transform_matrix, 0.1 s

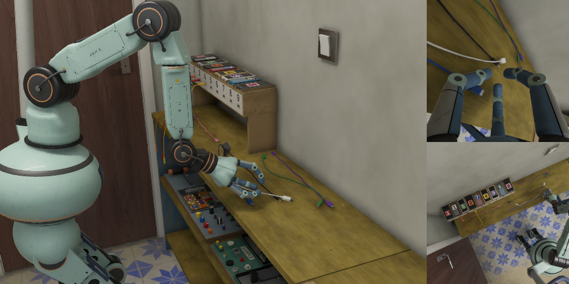R 454 -322 812, 80 -23 -55, 3 -91 42, 24, tips 0 -20 147, 17 10 146, -18 10 147. Base. Camera -159 -1419 1460, 37 85 -37, 91 -42 -5
matrix: 0.599 0.028 0.800 0.454 0.351 -0.907 -0.231 -0.322 0.719 0.420 -0.554 0.812; gripper: 0.024; thumb: 0.000 -0.020 0.147; index: 0.017 0.010 0.146; middle: -0.018 0.010 0.147
base: 0.000 0.000 0.000

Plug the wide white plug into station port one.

matrix: 0.599 0.028 0.800 0.454 0.351 -0.908 -0.231 -0.322 0.720 0.419 -0.554 0.808; middle: -0.018 0.010 0.146
